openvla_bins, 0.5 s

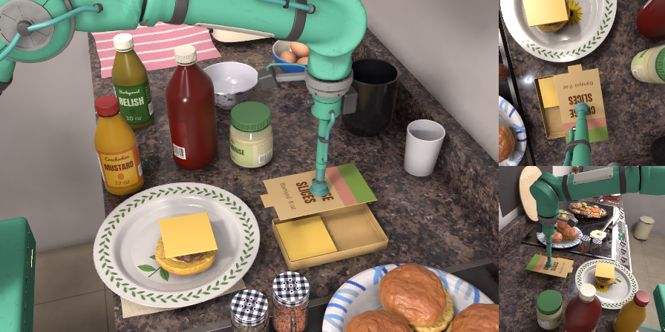R 119 41 948, 2 76 65, -26 -62 74, 0. Camera 704, -2 -76 -65

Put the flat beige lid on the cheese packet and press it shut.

130 134 121 128 128 128 0
